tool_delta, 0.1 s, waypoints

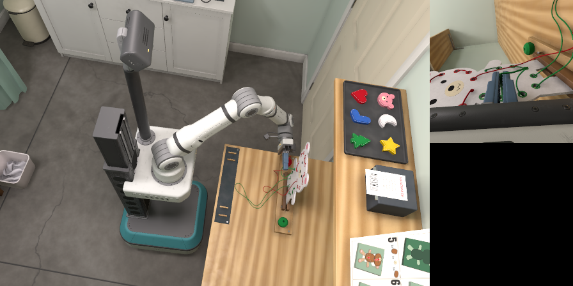R 417 1443 639, -4 17 -98, 2 99 17, 4. Base. Camera 1615, 6 89 46, 100 -7 0

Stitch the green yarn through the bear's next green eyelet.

R485500502499499501496 B500500500
